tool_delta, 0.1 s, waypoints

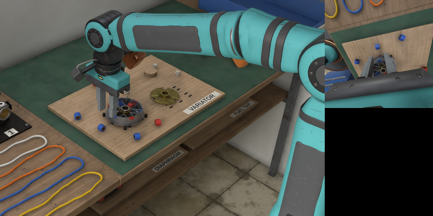R -82 822 1127, 1 100 0, -76 0 65, 31. Camera 893, 4 58 81, 100 -7 0

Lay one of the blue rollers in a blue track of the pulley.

R511500514500500501500
